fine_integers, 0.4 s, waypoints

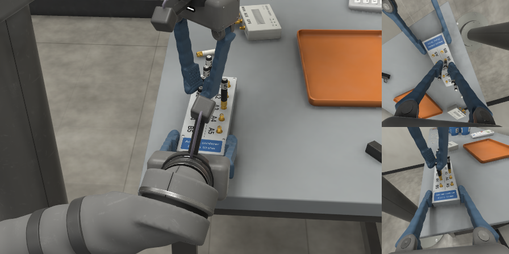R 404 -22 24, -28 86 -42, 95 31 0, 69. L 375 36 84, 0 -1 -100, -97 25 0, 13. Camera 694 -627 604, -35 69 -63, 90 45 -1
40364,-2175,2380,-12336,-16988,-7837,6892,37519,3618,8387,19212,-24815,74,1338

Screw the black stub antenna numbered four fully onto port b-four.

40375,-2193,2372,-12325,-16998,-7840,5907,37494,3618,8399,19360,-24702,73,38
